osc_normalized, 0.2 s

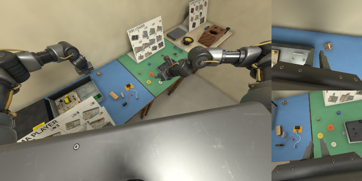R 489 -233 175, 47 33 -82, 58 -82 0, 22. L 661 295 109, 36 15 -92, 39 -92 0, 18. Base. Camera 114 -10 699, 47 -8 -88, -17 -99 0

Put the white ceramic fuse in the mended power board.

[0.000, 0.000, 0.000, 0.000, 0.000, 0.000, 0.59, 0.150, -0.198, -0.081, 0.084, -0.124, 0.355, 0.67, 0.000, 0.000, 0.000]
